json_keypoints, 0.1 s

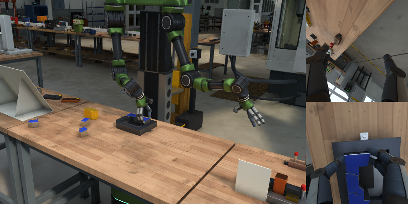R 350 188 950, 7 27 -96, 99 -11 4, 51, tips 0 -34 145, 12 36 147, -12 31 147. L 247 825 1026, 19 62 -77, -83 -32 -46, 126, tips 0 75 145, 12 -74 147, -12 -74 147. Base. Camera 1803 992 1621, -84 -44 -32, -47 88 2
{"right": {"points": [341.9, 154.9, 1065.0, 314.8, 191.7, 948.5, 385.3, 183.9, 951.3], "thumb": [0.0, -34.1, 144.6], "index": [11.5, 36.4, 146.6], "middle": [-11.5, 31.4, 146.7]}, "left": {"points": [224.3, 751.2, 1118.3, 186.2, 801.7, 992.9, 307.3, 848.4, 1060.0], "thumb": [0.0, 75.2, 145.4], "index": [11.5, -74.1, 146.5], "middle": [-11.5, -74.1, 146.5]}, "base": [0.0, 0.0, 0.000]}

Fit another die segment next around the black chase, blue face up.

{"right": {"points": [340.0, 155.4, 1064.4, 320.3, 191.1, 948.1, 376.0, 185.0, 950.3], "thumb": [0.0, -6.1, 136.6], "index": [11.5, 11.6, 140.7], "middle": [-11.5, 7.0, 139.5]}, "left": {"points": [224.0, 751.2, 1118.1, 186.2, 801.8, 992.6, 307.1, 848.4, 1060.1]}, "base": [0.2, 0.1, 0.000]}
